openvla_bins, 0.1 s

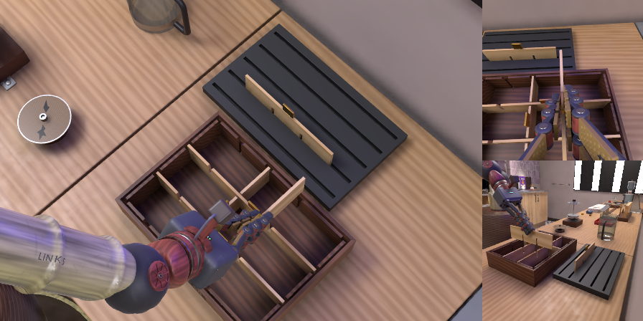R 20 93 1037, 52 -16 84, 68 67 -30, 4. Base. Camera 1148, -3 -38 -92

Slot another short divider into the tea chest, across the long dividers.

128 132 132 128 128 128 0 128 128 128
